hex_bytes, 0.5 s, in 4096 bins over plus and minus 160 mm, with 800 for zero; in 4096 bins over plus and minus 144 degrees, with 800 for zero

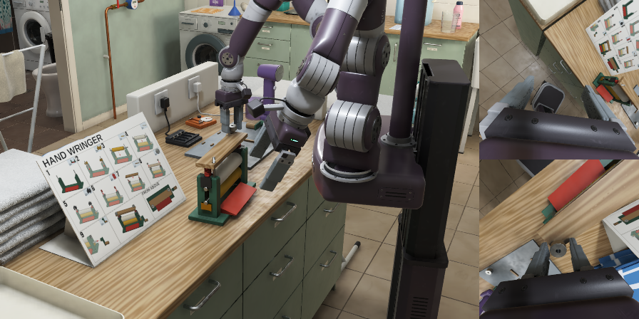R -23 629 1684, 0 100 0, -75 0 -66, 40. L 47 477 1045, -42 89 16, -18 -26 95, 94. Base. Camera 836, 0 40 92, 100 0 0

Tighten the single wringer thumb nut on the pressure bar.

8047FE8038047FF4BA927800800800800800800000800800800
